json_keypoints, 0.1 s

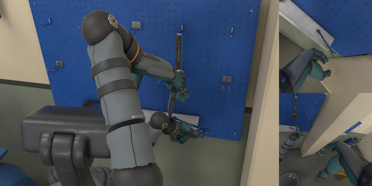R 260 53 453, 0 0 -100, 100 0 0, 96, tips 15 -12 123, 21 106 124, 4 106 125, -13 107 122, -28 104 102. L 571 284 43, 75 -43 -49, -11 -82 56, 28, tips 15 -25 124, 23 -68 125, 7 -68 125, -10 -40 66, -21 -39 60. Camera -10 -442 842, 36 75 -54, 88 -47 -6
{"right": {"points": [260.7, 53.1, 572.6, 202.4, 53.2, 452.7, 318.4, 53.2, 452.4], "thumb": [14.9, -12.0, 123.1], "index": [21.1, 105.6, 124.2], "middle": [3.9, 106.3, 125.3], "ring": [-12.6, 106.7, 121.6], "little": [-28.2, 104.3, 102.2]}, "left": {"points": [480.8, 336.0, 102.0, 568.8, 264.1, 56.4, 574.1, 303.5, 29.7], "thumb": [14.8, -25.4, 124.4], "index": [23.3, -68.1, 125.1], "middle": [6.6, -68.3, 125.1], "ring": [-9.6, -40.0, 65.7], "little": [-20.9, -38.7, 60.0]}}

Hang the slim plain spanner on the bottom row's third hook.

{"right": {"points": [260.4, 53.1, 572.6, 202.2, 53.4, 452.7, 318.2, 53.4, 452.5]}, "left": {"points": [472.8, 332.6, 85.4, 569.8, 265.9, 52.0, 572.4, 302.5, 21.0], "thumb": [14.9, -25.2, 124.4], "index": [23.2, -68.2, 125.1], "middle": [6.6, -68.4, 125.1], "ring": [-9.6, -40.1, 65.0], "little": [-20.6, -38.7, 60.1]}}
